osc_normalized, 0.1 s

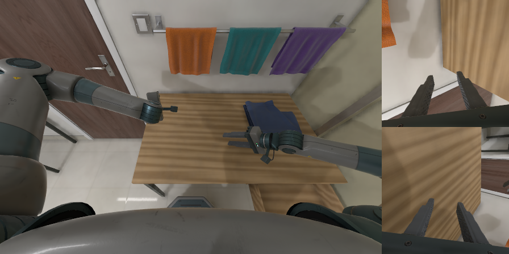R 457 -193 907, 41 65 -64, 35 54 77, 51. L 651 180 984, 81 14 -57, -56 -11 -82, 51. Base. Head 0 55. Camera 127 -1 1482, 58 0 -82, 0 -100 0

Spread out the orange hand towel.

[0.000, -0.002, 0.000, 0.000, 0.000, 0.000, 0.21, 0.047, -0.029, 0.012, 0.012, -0.104, -0.022, 0.20, 0.000, 0.000, 0.000, 0.000, 0.000]
